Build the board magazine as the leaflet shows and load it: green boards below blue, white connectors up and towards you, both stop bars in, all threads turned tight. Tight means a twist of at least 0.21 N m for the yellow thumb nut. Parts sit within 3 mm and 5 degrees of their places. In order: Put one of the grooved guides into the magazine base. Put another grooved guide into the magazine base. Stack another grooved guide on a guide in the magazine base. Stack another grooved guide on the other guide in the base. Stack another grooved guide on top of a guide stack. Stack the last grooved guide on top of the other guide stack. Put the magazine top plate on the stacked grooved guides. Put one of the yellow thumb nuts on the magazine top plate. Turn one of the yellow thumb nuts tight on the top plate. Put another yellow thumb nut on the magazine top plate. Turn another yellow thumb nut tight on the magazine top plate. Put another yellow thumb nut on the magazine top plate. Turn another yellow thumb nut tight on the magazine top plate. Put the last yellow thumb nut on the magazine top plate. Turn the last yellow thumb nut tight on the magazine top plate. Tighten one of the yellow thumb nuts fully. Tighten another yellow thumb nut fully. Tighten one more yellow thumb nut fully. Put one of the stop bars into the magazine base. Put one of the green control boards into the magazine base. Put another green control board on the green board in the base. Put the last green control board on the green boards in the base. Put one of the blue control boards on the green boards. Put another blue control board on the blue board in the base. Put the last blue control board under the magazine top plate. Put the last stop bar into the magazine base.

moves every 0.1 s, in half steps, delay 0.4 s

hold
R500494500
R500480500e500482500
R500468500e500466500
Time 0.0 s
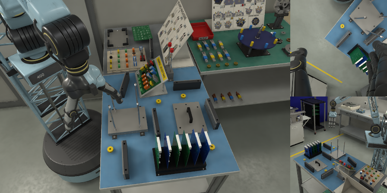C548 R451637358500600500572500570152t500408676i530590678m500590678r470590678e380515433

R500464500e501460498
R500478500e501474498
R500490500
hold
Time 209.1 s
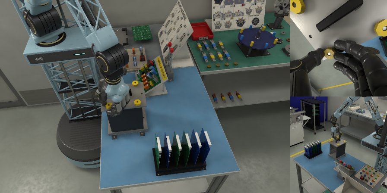C548 R459674390486599507587516454021t500454677i530498668m500498668r470498669e416521444

R497500493498534499500
R497500493501536498500
R497502493501536498500
R497500493498536499500
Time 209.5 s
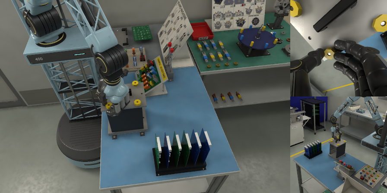C548 R459674389486599508582516445021t500454677i530498668m500498668r470498669e416522444

R497500493498534499500e507500505
R499500494498522499500
R501502496500510500500
hold
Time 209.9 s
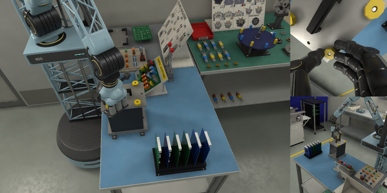C548 R458674388489599511567516428021t500454677i530498668m500498668r470498669e416522443

hold
R500500497498514499500
R496500495498526499500
R495500494498534499500
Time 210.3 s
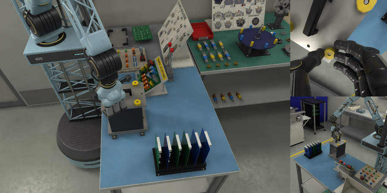C548 R457674388490599512558516420021t500454677i530498668m500499668r470498669e417522444

R495500494500532500500
R498500496500522500500
hold
R502500497
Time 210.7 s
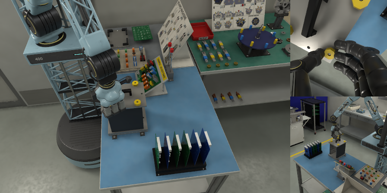C548 R457674388492599513550515415021t500454677i530498668m500499668r470498669e417522444

hold
Rt500491500m500499502
Rt500477499m500497502
Rt500477498m500496501
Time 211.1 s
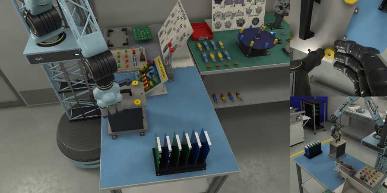C548 R456674387493599514540516410022t500454677i530498668m500499668r470498669e417522444

Rt500477497
Rt500488498
Rt500498500m500498498
Rt500503501m500499497
Rt500504501m500500497
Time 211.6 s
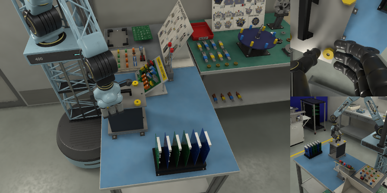C548 R457674387493599514539515409036t500438677i530498668m500497670r470498669e417522444

Rm500501498
hold
Rm500499499
Rt500501500m500498500
Rm500497501
R498496499m500495500
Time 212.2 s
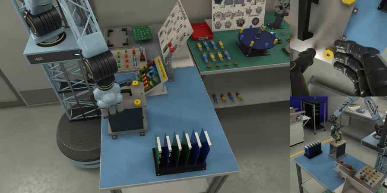C548 R456674387493599514539515409045t500431676i530498668m500499668r470498669e417522444

R501478496m500494500
R503454495500496500500m500495500
R513430506500480500500m500497499
R524420525500460500500t500502500m500502500
R543436547500436500500t500503500m500504500
R553462567500418500500t500503500
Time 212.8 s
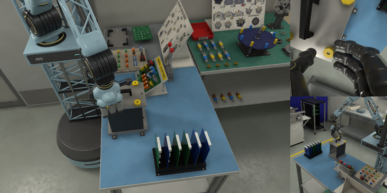C548 R457672386494599514539515409040t500431676i530498668m500495669r470498669e416521444

R558486580500410503500
R559498583500410503500
R556508584502410501500t500501500m500501500
R556518584502410501500
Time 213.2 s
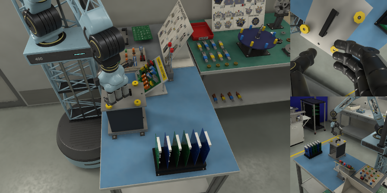C548 R463658393490599511567515427040t500433676i530498668m500496669r470498669e411516452

R552526583500410500500
R552532583500410500500t500501500
R545538578501414498500e525506517
R539542569501420498500
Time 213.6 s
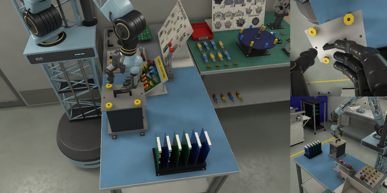C548 R474658409484599502597516482040t500434676i530498668m500498669r470498669e413515458

R526544550500442500500
R515542528500464500500
R501536508
R494530498501496498500
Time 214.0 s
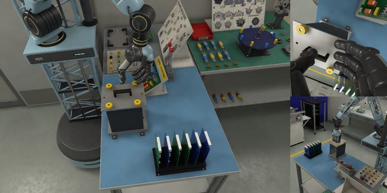C548 R485665425486599492589516543040t500435676i530498668m500498669r470498669e417515461

R493516495
R497506498
R498500499
hold
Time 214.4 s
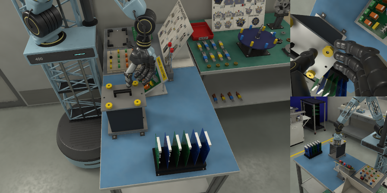C548 R487673430487599489576517562040t500435676i530498668m500498669r470498669e422518461

Rt500514500m500494495
Rt500525500m500491494
Rt500524500m500488492
Rt500521500m500488492
Rt500522498
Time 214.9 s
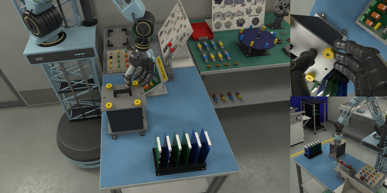C548 R487675430488599489576516562039t500435676i530498668m500498669r470498669e423519460

Rt500522497m500488491
Rm500487491
hold
Rm500486490
hold
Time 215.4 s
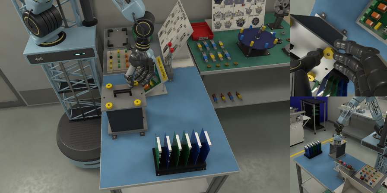C548 R486675430487599489576517562021t500453677i530498668m500497667r470498669e423519460

hold
R503502500501514498500
R504502498501530498500
R503502495501536498500
R503502495501536498500
R503502495501536498500
R505502493501538498500
R505502493501538498500
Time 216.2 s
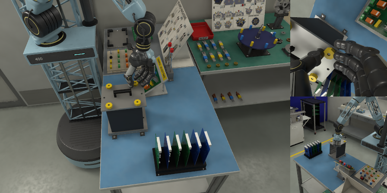C548 R487675429486599490582517555021t500453677i530498668m500497667r470498669e424519460

R503502495501534498500
R502502497501522498500
hold
R502502501500504497500
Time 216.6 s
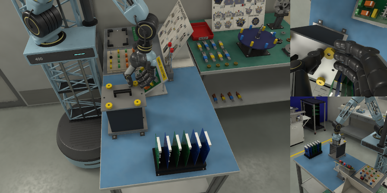C548 R487675428484599494593517533021t500454677i530498668m500498667r470498669e426520460

hold
hold
R501502498501516498500
R502502494501530498500
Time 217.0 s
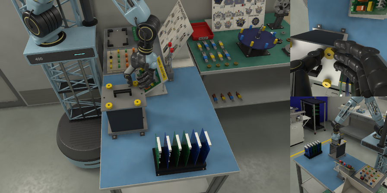C548 R487675427483599496597517519021t500454677i530498668m500498668r470498669e427521459

R503502492500536497500
R502502494500534497500
R502502497500522497500
hold
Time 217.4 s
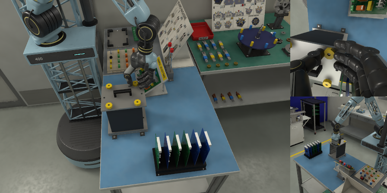C548 R487675427484599497597517516021t500454677i530498668m500498668r470498669e427521459

R502502501
R502502501501504498500
hold
hold
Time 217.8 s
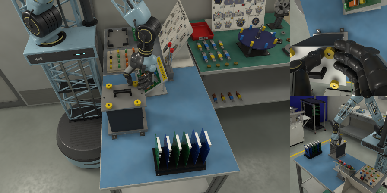C548 R487675425484599500599516497021t500454677i530498668m500498668r470498669e427521459

R501502498498518499500
R502502494498534499500
R500502493500542497500
R500502493501540498500
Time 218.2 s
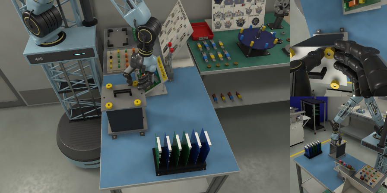C548 R487675425483599500599517496021t500454677i530498668m500498667r470498669e428521458

R500502497501528498500
hold
hold
R504502505
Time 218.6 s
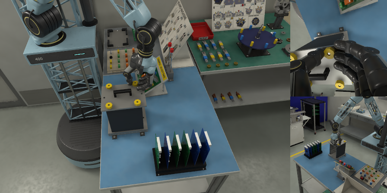C548 R487675424484599502596516479022t500453677i530498668m500498667r470498669e428522458

Rt500491500m500499502
Rt500477498
Rt500477498m500498501
Rt500477497m500498502
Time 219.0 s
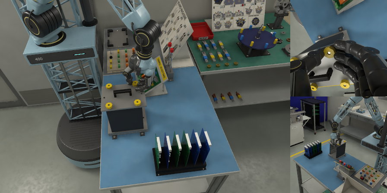C548 R487675423484599505594516469021t500454677i530498668m500498668r470498669e428522458

Rt500488499m500498501
Rt500498500m500498499
Rt500503501m500498497
Rt500504501m500500498
